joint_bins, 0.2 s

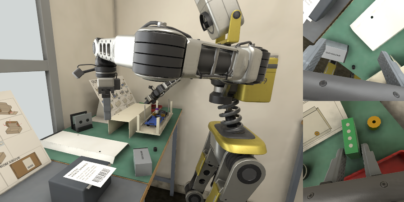R joints 51 88 -87 97 -157 34 88, 435 -567 33, 61 -37 -70, -52 -86 0, 28. L joints 94 41 -87 95 -86 95 74, 469 181 203, 0 0 -100, 34 -94 0, 92. Torso joints 462. Base. Camera 271 694 368, 9 -97 -23, -100 -9 2

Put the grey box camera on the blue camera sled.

130 131 130 131 133 130 122 79 128 128 128 128 128 128 128 213 128 128 128 128
